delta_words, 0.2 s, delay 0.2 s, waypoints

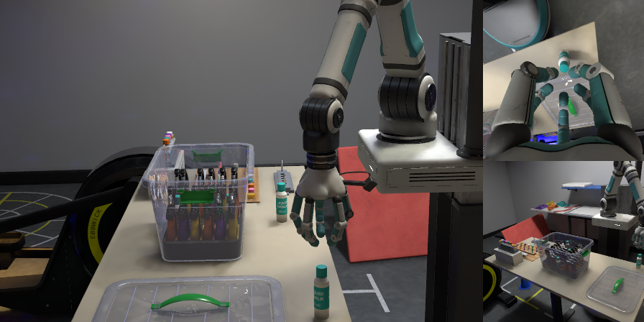R 149 534 1376, 0 100 0, -96 1 -29, 38, tips 0 -27 146, 26 -9 146, 16 22 146, -16 22 146, -26 -8 147. Base. Camera 718, -1 26 97, 100 3 0

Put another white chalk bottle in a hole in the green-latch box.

R left 1 down 67 tipaway 0 close 1t500500500i500500500m500500500r500500500l500500500 B500499500
